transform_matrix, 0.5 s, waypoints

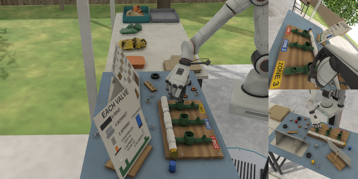R 447 224 923, 1 1 -100, 17 99 1, 3, tips 25 48 155, 26 82 157, 9 63 94, -14 59 84, -31 58 76. Base. Camera 192 1454 1723, 34 -79 -51, -92 -38 -1
matrix: -0.985 0.171 0.014 0.447 0.171 0.985 0.007 0.224 -0.013 0.010 -1.000 0.923; gripper: 0.003; thumb: 0.025 0.048 0.155; index: 0.026 0.082 0.157; middle: 0.009 0.063 0.094; ring: -0.014 0.059 0.084; little: -0.031 0.058 0.076
base: 0.000 0.000 0.000

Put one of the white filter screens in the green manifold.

matrix: -0.985 0.171 0.015 0.447 0.171 0.985 0.014 0.223 -0.012 0.016 -1.000 0.920; gripper: 0.000; thumb: 0.024 0.052 0.153; index: 0.026 0.079 0.155; middle: 0.009 0.062 0.095; ring: -0.015 0.059 0.084; little: -0.030 0.057 0.077
